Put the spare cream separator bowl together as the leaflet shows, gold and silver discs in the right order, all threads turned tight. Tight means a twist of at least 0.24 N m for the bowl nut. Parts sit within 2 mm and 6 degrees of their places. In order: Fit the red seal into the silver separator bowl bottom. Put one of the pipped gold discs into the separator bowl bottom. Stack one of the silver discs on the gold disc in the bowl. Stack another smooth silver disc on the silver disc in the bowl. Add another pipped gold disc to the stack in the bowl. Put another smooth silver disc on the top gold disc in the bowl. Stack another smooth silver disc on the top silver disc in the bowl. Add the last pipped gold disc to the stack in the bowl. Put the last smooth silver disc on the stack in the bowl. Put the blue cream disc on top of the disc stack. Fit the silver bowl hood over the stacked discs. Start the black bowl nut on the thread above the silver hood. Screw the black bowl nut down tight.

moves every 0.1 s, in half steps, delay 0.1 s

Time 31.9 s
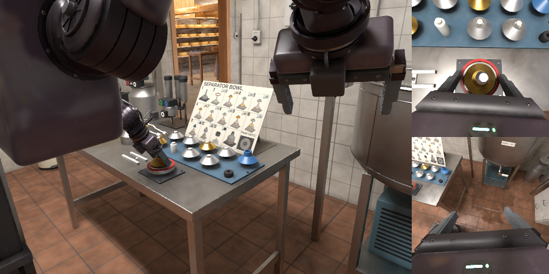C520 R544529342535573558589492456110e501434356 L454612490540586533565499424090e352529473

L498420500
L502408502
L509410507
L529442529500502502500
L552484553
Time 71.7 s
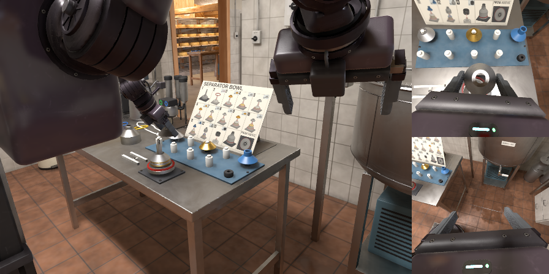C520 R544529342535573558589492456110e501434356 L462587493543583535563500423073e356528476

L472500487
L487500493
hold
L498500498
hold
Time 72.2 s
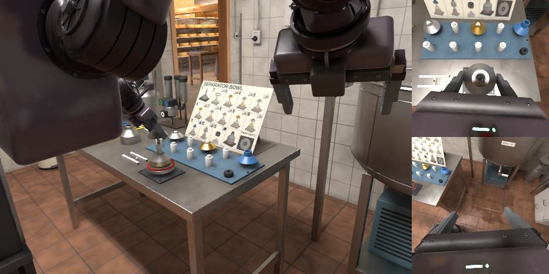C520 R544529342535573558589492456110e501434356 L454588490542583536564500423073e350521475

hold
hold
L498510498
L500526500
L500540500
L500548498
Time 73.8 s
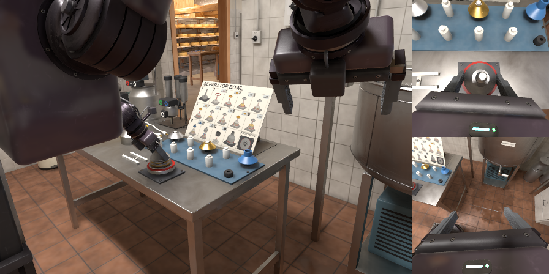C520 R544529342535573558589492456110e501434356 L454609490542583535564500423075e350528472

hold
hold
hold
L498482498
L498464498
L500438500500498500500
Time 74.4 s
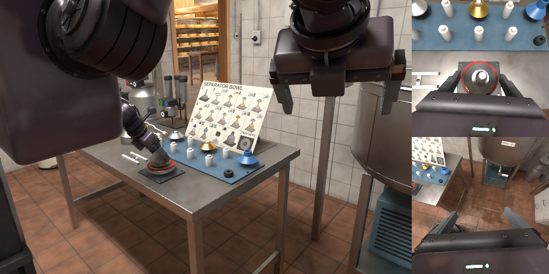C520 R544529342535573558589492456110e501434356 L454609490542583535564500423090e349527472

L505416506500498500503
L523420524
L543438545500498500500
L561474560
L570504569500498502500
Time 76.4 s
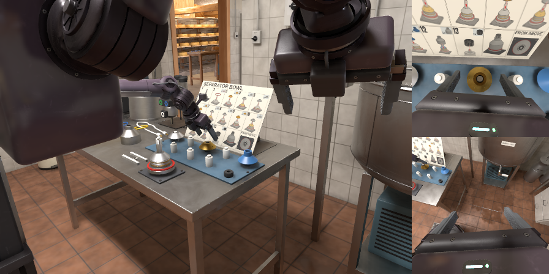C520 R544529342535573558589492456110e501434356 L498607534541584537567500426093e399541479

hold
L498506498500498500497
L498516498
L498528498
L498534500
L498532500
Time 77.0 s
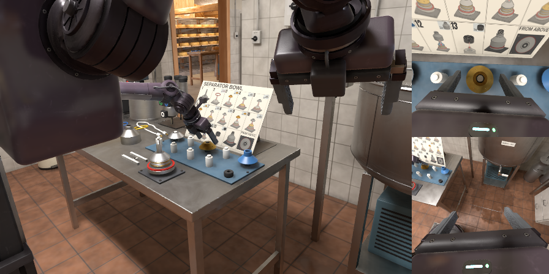C520 R544529342535573558589492456110e501434356 L498612534540584537568500426090e400542479

L500522498
L498514498
L498512498
hold
hold
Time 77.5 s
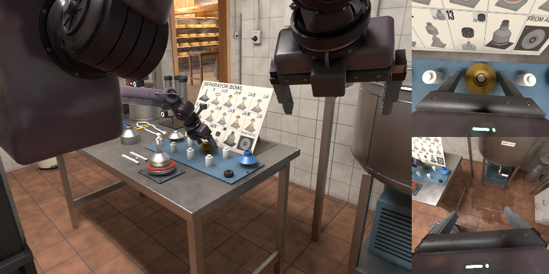C520 R544529342535573558589492456110e501434356 L498618535540584537568500426090e401544478

hold
L498498498500500500481
hold
hold
hold
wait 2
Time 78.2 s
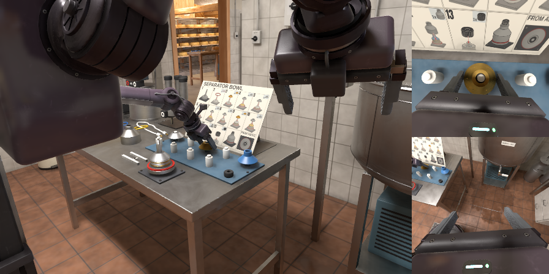C520 R544529342535573558589492456110e501434356 L498618535540584537568500426075e401544477

L498498498500500498494
hold
hold
hold
L498486498
L498468498
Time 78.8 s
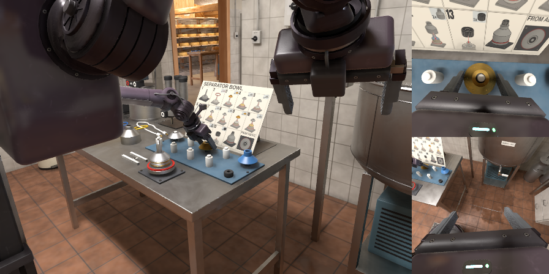C520 R544529342535573558589492456110e501434356 L498618534541584537568499426075e401544477

L495444494
L488430487
L469430471
L450438451500502502500
L441448438
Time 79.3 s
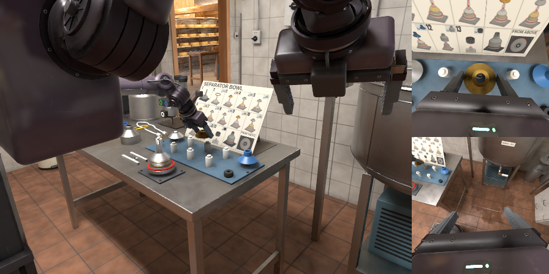C520 R545529342535573558589492456110e501434356 L493602530541583537568500426075e394541480

L436452435500502500500e431496496
L434460433
L434466431
L434472429498502500500
L432478429
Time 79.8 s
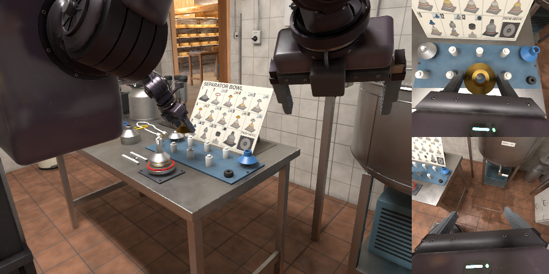C520 R544529342535573558589492456110e501434356 L478591514541583537567500425075e373538479

L429484427500502500500
L430490429500502500500
L439498436
L452502447498502500500
L468502465
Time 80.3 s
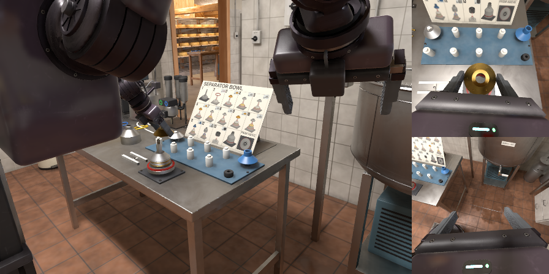C520 R544529342535573558589492456110e501434356 L458587494542583536565500424075e354527476

L482500480
L491500489
hold
hold
hold
L500510498
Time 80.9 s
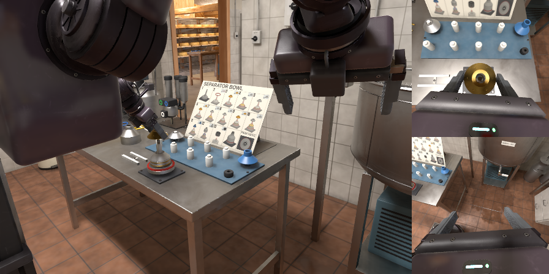C520 R544529342535573558589492456110e501434356 L454588490542584536565500424075e350522475

L500524498
L498536498
L498546498
L498552498
L498554500
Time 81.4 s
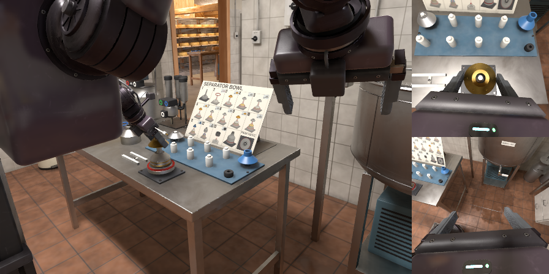C520 R544529342535573558589492456110e501434356 L454597490542584535565500424075e349524473

L498544498
L498530498
L500520498
L500514498500500500515
hold
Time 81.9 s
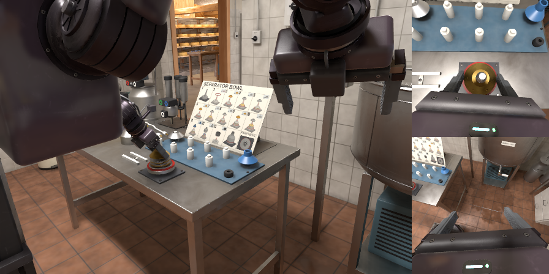C520 R544529342535573558589492456110e501434356 L454607490542584536565500424075e349528472

L500500498
hold
hold
hold
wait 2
L498486498
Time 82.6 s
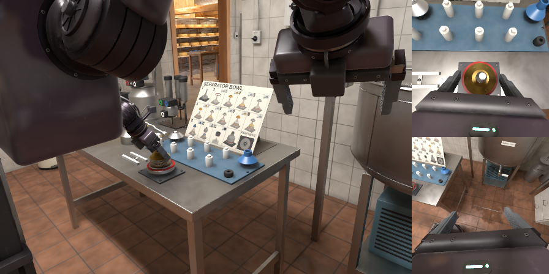C520 R544529342535573558589492456110e501434356 L454608490542584535565500424090e349528472

L498468498502496500500
L498442500502492500500
L499422506500490500500
L502422532500488500500
L503436560500486500503
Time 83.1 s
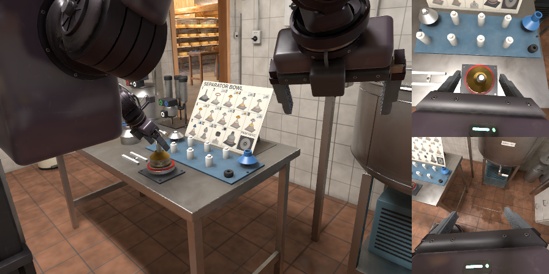C520 R544529342535573558589492456110e501434356 L454596490540583538568500427090e350525473

L503466582500486500500
L505496594500488500500
L505512598500490500500
L505514598502490500500
L507514598502490500500
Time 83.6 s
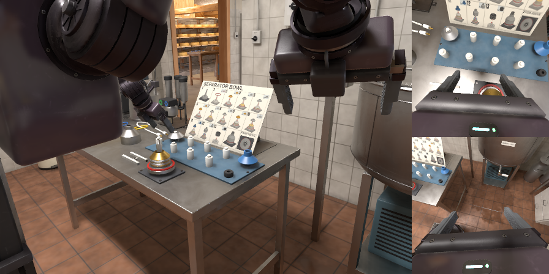C520 R544529342535573558589492456110e501434356 L455589513536583542577500436093e355527476

L505516596502488500500
L505520596502488500500
L505524596502490500500
L505526594502490500500
L504528592502488500500
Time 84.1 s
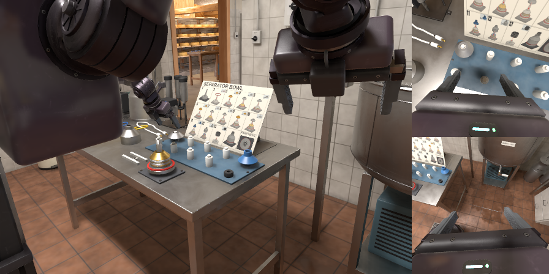C520 R544529342535573558589492456110e501434356 L457595541531583546583500444093e366533479

L506530592502488500500
L506532588502490500500
L505528576502492500500
L503524560502492500500
L500516540
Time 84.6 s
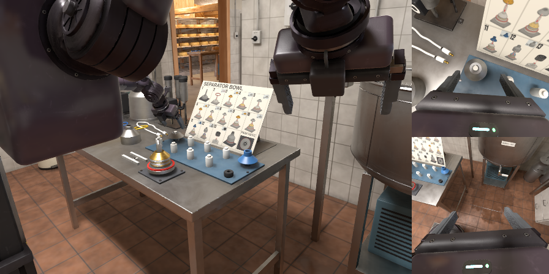C520 R544529342535573558589492456110e501434356 L459604566526583549588500452093e383537482

L498508522502498500500
L499500510502498500500
L500498502
hold
hold
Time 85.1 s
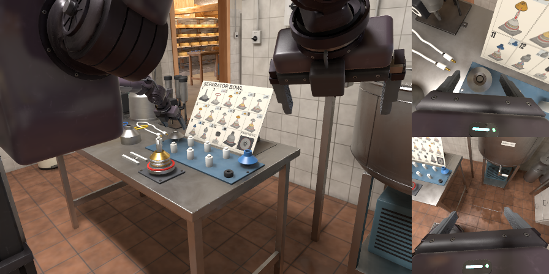C520 R544529342536573558589492456110e501434356 L459607573525583550589500455093e389536483

L500508498500500500497
L500518498
L500528498
L500534498
L500532498
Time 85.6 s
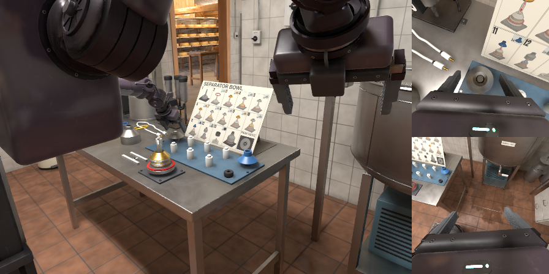C520 R544529342535573558589492456110e501434356 L459611573525583550589500455090e391537482

L498522500
L500516498
L498510496
L498504496
hold
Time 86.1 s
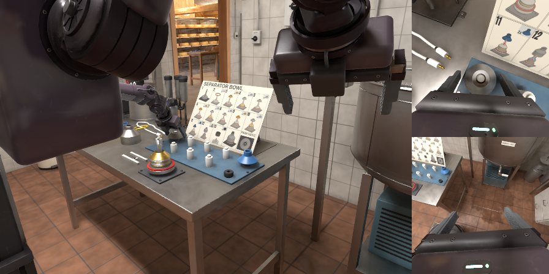C520 R544529342535573558589492456110e501434356 L459618573525583550589500455090e395539481

hold
L500496498500500498481
L500498498
hold
L500498496
hold
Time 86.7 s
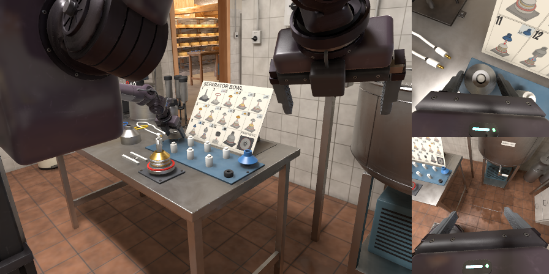C520 R544529342535573558589492456110e501434356 L459618573526583550589500455077e395539481

hold
L498498498502500500497
hold
L500498496
hold
hold
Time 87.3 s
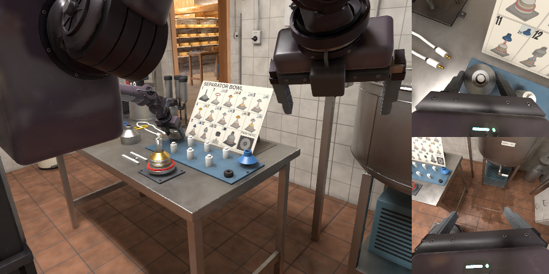C520 R544529342535573558589492456110e501434356 L460618573526582551589500455073e394539481

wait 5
L500482496
L499462494
L497440490
L497426474500502500500
L496430444500508500500
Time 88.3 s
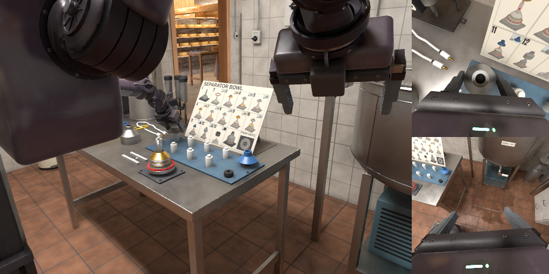C520 R544529342535573558589492456110e501434356 L460609571526582551589500455073e390537482

L494446414498514500500
L493456400498514500500
L495458398500514500500
L494462396500514500500
L494464394498516500500
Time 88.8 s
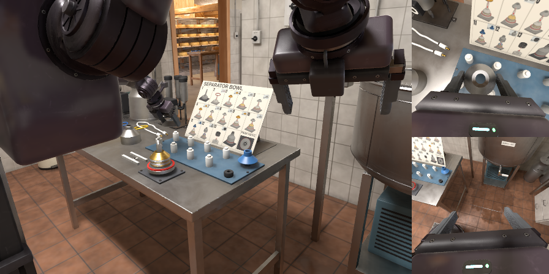C520 R544529342535573558589492456110e501434356 L458595547532582547583500444073e370534480

L494470394498516500500
L494474394500514500500e460484486
L494480392500514500500
L494486390498516500500
L492492390498516500500
